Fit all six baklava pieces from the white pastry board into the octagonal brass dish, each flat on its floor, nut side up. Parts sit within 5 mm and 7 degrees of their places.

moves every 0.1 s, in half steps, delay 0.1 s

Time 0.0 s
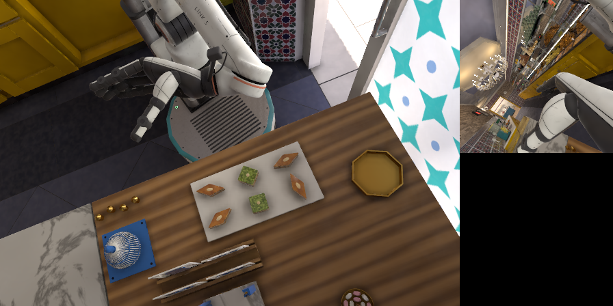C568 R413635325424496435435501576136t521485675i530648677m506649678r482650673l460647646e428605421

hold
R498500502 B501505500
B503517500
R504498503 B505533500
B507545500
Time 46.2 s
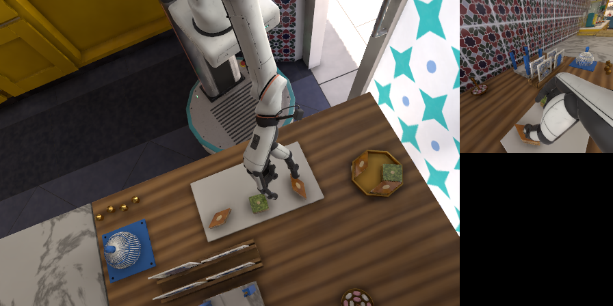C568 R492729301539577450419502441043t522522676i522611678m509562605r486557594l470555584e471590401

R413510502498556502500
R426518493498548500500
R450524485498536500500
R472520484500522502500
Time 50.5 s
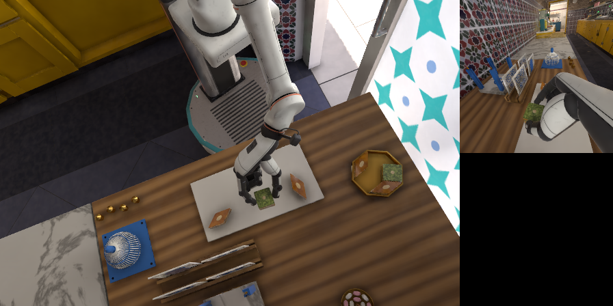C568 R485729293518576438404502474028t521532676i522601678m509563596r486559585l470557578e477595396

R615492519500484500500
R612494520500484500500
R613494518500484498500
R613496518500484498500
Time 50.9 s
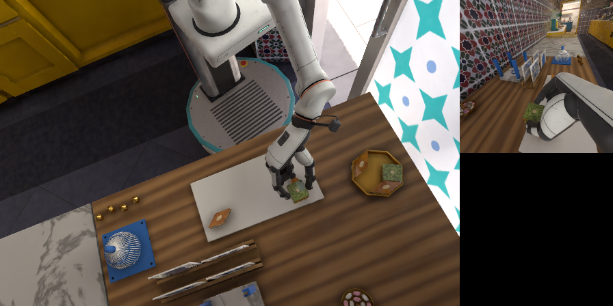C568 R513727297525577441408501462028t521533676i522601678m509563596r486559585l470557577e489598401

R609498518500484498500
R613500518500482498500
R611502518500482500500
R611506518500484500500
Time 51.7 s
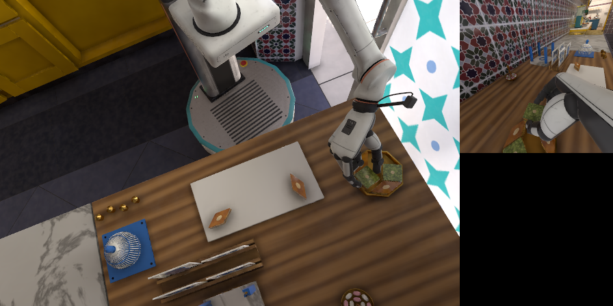C568 R557730304536577447417500444027t521533676i522600678m509563596r486559585l470557577e505608404

R502512500
R496504499
hold
Rt502503500m500500499l500501499
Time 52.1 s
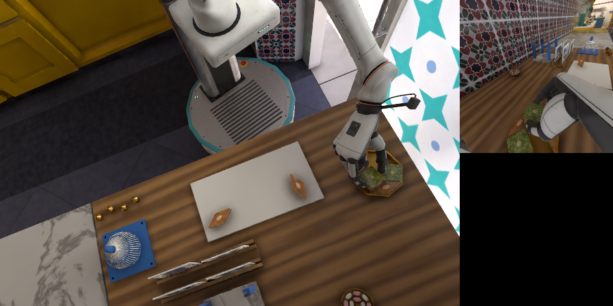C568 R561734305538577448418501442027t521533676i522600678m509563596r486559585l470557577e507610403

hold
hold
Rt500504499i500496499
hold
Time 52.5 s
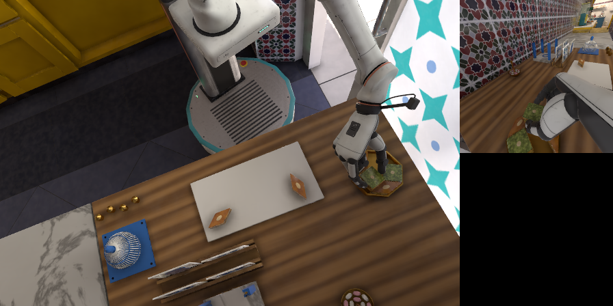C568 R561734305538577448418501442027t522533676i522600678m509563595r486559585l469558577e507610403

hold
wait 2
R497500504502496500500
R497504508504492503500
R497506506504494503500
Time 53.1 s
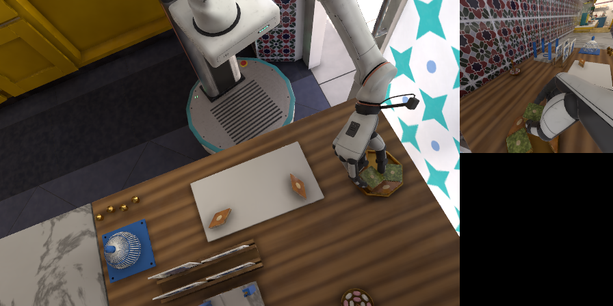C568 R561735305539578450420501440026t522533676i522600678m509563595r486559585l469558577e506610403

R497508504
R500516502502498500500
R500524502
R498528500
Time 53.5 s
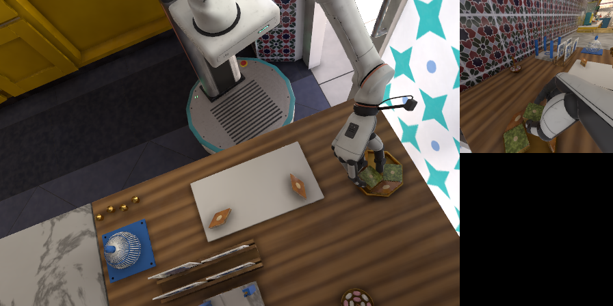C568 R561738306539579452421501439026t522534676i522600678m509563595r486559585l469558577e506611403

R498524500
R496516501
R498504502
hold
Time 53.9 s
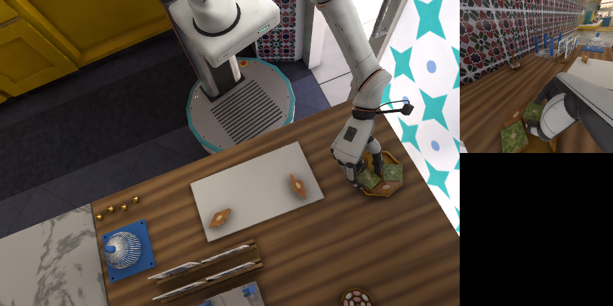C568 R561743306539579452421502439026t522534676i522600678m509563595r486559585l469558577e508614401

R498498500
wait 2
R498502500500502500500t499502500i500497500
R496504497502504502500t500501500i500499500
R498504498t500499500i500501500
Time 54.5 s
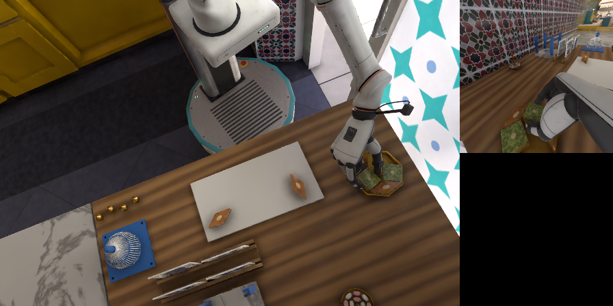C568 R561744306538579452420501439026t522533676i521600678m509563595r486559585l469558577e509615401

R498502500t501499500i500502500
Rt500498500i500502500
Rt500497500i500503500
Rt500496500i500504500
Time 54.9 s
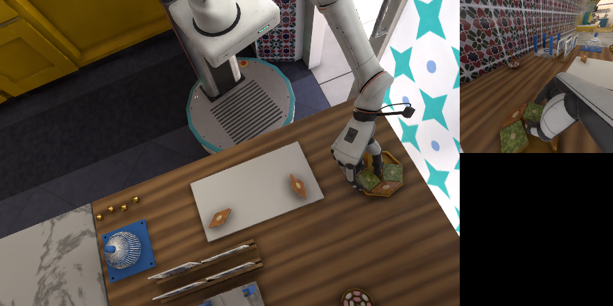C568 R560745305537580452420501440030t522531676i521602678m509563595r486559585l469558577e509616401

Rm500500501
Rt500497500i500502500m500499505r500500503l500499502
Ri500501500m500499507r500501505
R498494500t500498500i500501500m500500507l500500502
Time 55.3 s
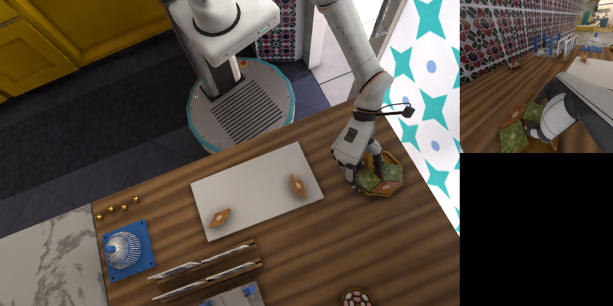C568 R560745305537580452420501440035t522528676i521606678m509562598r486559586l469557578e509616401

R496478501m500500505r500500503l501500502
R490458503502502500500r500499502l501500502
R467442507502510500500r500499502l500500502
R440434510502518500500r500499502l500500502
